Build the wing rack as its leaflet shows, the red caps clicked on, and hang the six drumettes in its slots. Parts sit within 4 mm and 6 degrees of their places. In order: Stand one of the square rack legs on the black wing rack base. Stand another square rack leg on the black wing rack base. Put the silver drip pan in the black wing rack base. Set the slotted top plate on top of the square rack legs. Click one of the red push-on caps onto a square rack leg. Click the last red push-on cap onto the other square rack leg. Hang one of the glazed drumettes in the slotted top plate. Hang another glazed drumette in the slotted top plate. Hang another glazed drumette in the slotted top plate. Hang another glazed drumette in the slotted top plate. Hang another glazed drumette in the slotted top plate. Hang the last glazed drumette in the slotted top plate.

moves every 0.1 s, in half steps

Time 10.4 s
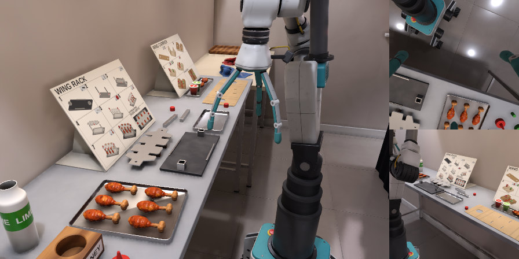C524 R533577430500600499455499411175t500404700i583548700m417548700e561484515

R502498499
R499502509500504500500t500506500i495497500m505497500e489502512
R492506526500508500500t500512500i490494500m510494500e476506529
R481514551500516500500t500512500i490494500m510494500e460510556
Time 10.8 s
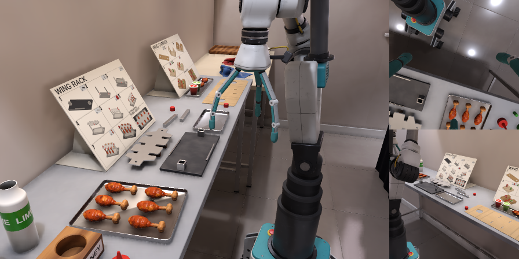C524 R532578431500600499453499412160t500414700i575543700m425543700e559485516

R471522575500522500500t500511500i491495500m509495500e447516581
R466526592500528500500t500511500i490495500m510495500e441522598
R465530601500530500500t500511500i491495500m509495500e437528608
R463530603500532500500t500511500i491495500m509495500e436536610
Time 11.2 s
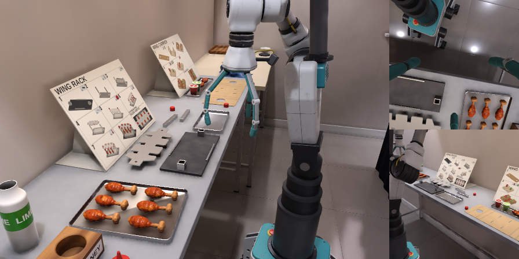C524 R526582445500600499441499419133t500428700i563537700m437537700e551487530

R461532604500532500500t500511500i491494500m509494500e444538610
R461532604502532499500t500511500i491494500m509494500e465528601
R461532604502532499500t500511500i490494500m510494500
R461530604503532501500t500511500i490495500m510495500
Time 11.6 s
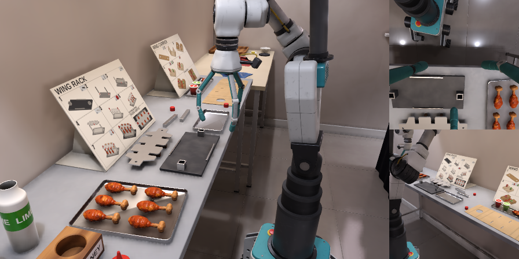C524 R520587462500600499427499431104t500443700i551529700m449529700e544492547

R461530602503532501500t500511500i490495500m510495500
R461530602500532500500t500512500i490494500m510494500e515502575
R461532602500532500500t500512500i490494500m510494500
R461530602500532500500t500512500i490494500m510494500
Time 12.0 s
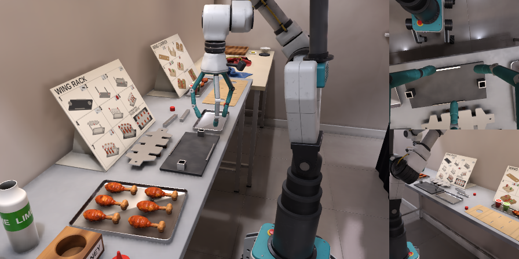C524 R513592479500600499417499445074t500458700i539522700m461522700e546492559

R461530602503532501500t500512500i489494500m511494500
R461530602502532499500t500512500i489494500m511494500
R460530600502532499500t500512500i489494500m511494500e517508562
R460530600500532500500t500506500i491494500m509494500e518510559
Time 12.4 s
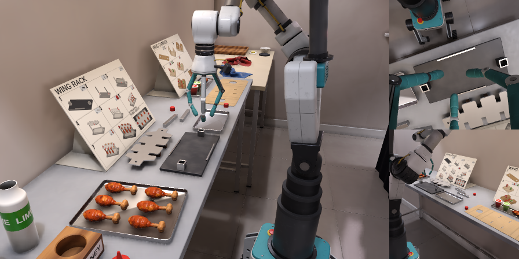C524 R507597495500600499408500460043t500474700i525515700m475515700e549494570

R460530600501532502500t500504500i495497500m505497500e519510557
R461530602503532501500t500505499i496497499m504497499e517514557
R461532602503532501500t500501500i499499500m501499500e516516554
R461532602502532499500e514518552
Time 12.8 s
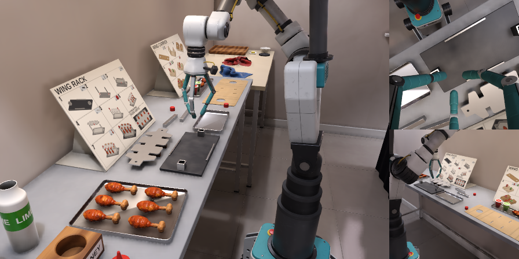C524 R500603512500600499403500477034t500477700i521512699m479511699e552496579

R460530600502532499500e514516548
R458530601500532500500
R459530603501532502500
R459530603501532502500
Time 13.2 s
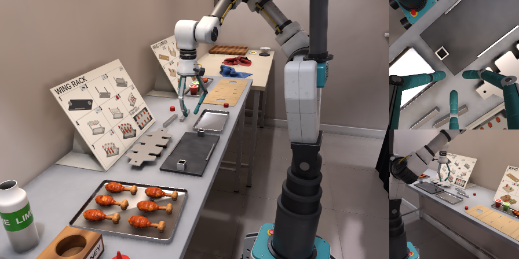C524 R494608528500600499400500495035t500476700i521512700m479512700e554499587

R459530603503532501500e510522541
R460530600502532499500e506524536
R460530600502532499500e505524534
R460530600502532499500e503528535
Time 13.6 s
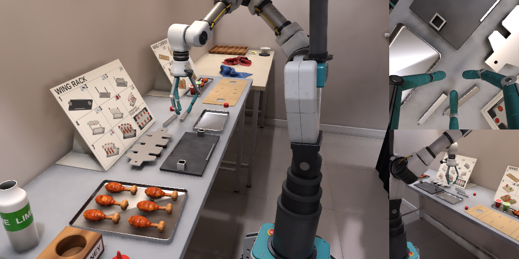C524 R487613545500600499401500512035t500476700i521512700m479512700e555502593

R461530602503532501500e503528535
R461530602503532501500e500530532
R459530603503532501500e498532530
R464526593500528500500e496530527
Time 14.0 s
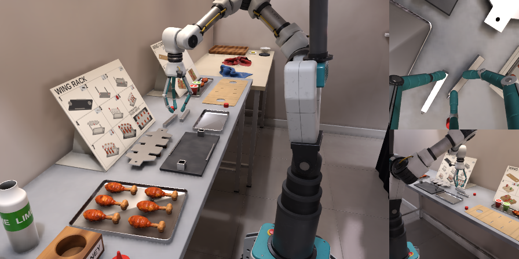C524 R481618561500600500404500530035t500476700i521512700m479512700e556507598

R469522576500524500500e495536529
R479514551501516502500e498530526
R490508527e498524520
R497502510503504501500
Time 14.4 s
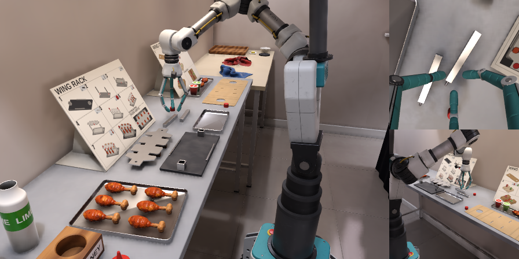C524 R477621570500600500407500538035t500476700i521512700m479512700e556511602

hold
hold
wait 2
R501496496
R500494494
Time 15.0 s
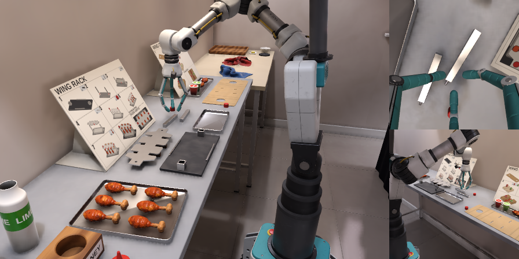C524 R477620570500600500408500538035t500476700i521512700m479512700e556511602

hold
hold
hold
R501502497
R501526496
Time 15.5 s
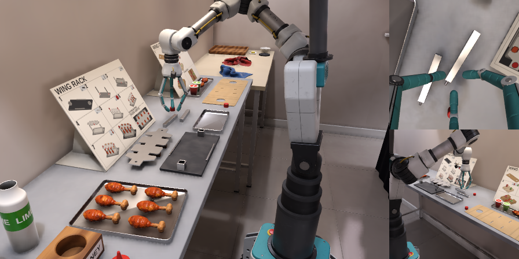C524 R477620570500600500408500538035t500476700i521512700m479512700e555511602

R499550496500498500500e482538515
R499560496e480550522
R499552498t500504500i497499500m503499500e485550524
R501532497t500506500i495498500m505498500
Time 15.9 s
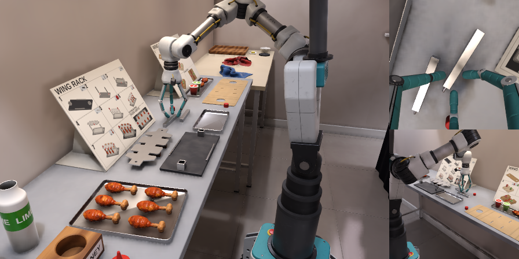C524 R477628570500600500407500538033t500477700i520511700m480511700e553517604

Rt500506500i495497500m505497500
R501506497500500500500t500506500i495497500m505497500
R501500497t500501500i495497500m505497500
Ri499499500m505497500
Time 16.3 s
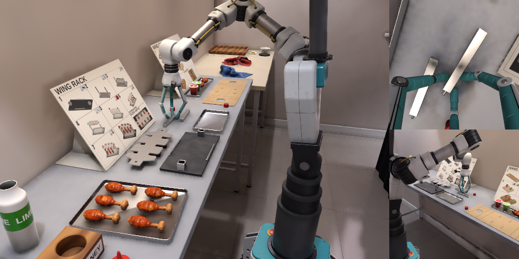C524 R477630570500600500407500538022t500482700i515509700m485509700e552519605

Rm506496499
Rt500505499i496498499m503498499
Rt500509497i491494497m506496497
Rt500513495i486491494m510493495
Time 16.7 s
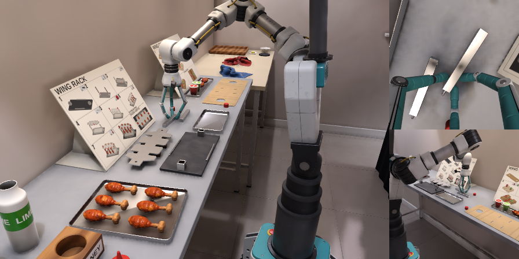C524 R477630570500600500407500538018t500483700i512508700m489508700e552519605

Rt500513496i488490495m512491495
Ri492490496m509490496
Ri495490497m506490497
Ri495489497m504490497
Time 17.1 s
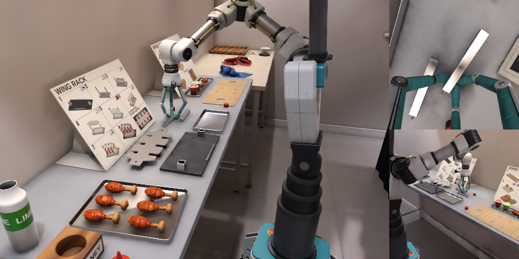C524 R477630570500600500407500538012t500484699i507508698m493507698e552519605

hold
hold
R501486496i497489497m504490497
R500472494
